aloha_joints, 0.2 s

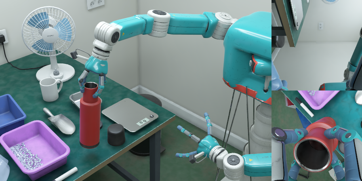R joints 97 47 -75 38 -92 76 15, 713 -366 1041, 43 -5 -90, -90 4 -43, 50, tips 0 -28 121, 25 0 122, 0 36 122, -36 0 123. L joints 56 21 -61 65 -25 49 -58, 474 -87 863, -15 -99 0, 69 -11 71, 126, tips 0 92 110, 92 0 111, 0 -92 111, -92 0 111. Torso joints 377. Camera 1322 536 1718, -57 -62 -54, -72 69 -2
[0.970, 0.364, -1.064, 1.130, -0.432, 0.864, -1.018, 1.00, 0.000, 0.092, 0.110, 0.092, 0.000, 0.111, 0.000, -0.092, 0.111, -0.092, 0.000, 0.111, 1.699, 0.816, -1.312, 0.667, -1.612, 1.330, 0.267, 0.40, 0.000, -0.028, 0.121, 0.025, 0.000, 0.122, 0.000, 0.036, 0.122, -0.036, 0.000, 0.123, 0.377]

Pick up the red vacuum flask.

[0.969, 0.365, -1.064, 1.133, -0.433, 0.862, -1.019, 1.00, 0.000, 0.092, 0.110, 0.092, 0.000, 0.110, 0.000, -0.092, 0.110, -0.092, 0.000, 0.110, 1.721, 0.961, -1.298, 0.973, -1.600, 1.388, 0.382, 0.28, 0.000, -0.002, 0.108, -0.017, 0.001, 0.091, -0.002, -0.007, 0.098, 0.010, 0.001, 0.095, 0.377]
